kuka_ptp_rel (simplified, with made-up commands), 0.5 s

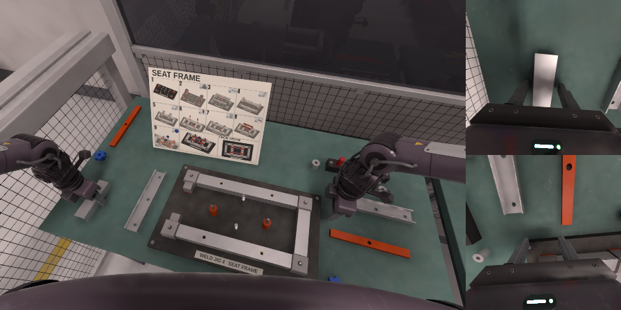R joints 85 58 -121 104 -56 -11 56, 399 -289 43, 0 0 -100, -97 22 0, 60. L joints 79 68 -123 79 -47 4 -91, 409 485 0, 0 0 -100, -25 -97 0, 60. Torso joints 883. Base. Head 3 56. Camera 127 4 712, 56 2 -83, 4 -100 0

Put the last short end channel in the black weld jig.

L: PTP_REL {A1 -0.04, A2 -0.07, A3 0.02, A4 0.00, A5 -0.10, A6 0.08, A7 0.05}
L: GRIP(20.3)
